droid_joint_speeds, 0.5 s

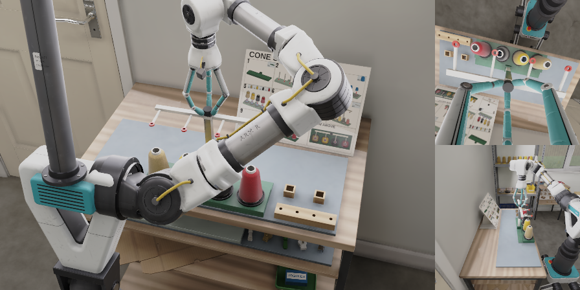R joints 154 52 -119 110 -57 95 161, 443 -192 271, 0 -1 -100, 33 95 -1, 20, tips 0 -16 199, 15 9 199, -14 8 199. Torso joints 198. Base. Camera -555 -522 1103, 70 22 -68, 26 -96 -4

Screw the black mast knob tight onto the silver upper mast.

[-0.05, 0.01, 0.07, 0.00, -0.02, 0.03, -0.33, 0.85, -0.002, -0.028, 0.007, 0.042, 0.026, 0.014, -0.036, 0.019, 0.012, 0.000, 0.000, 0.000, 0.000]
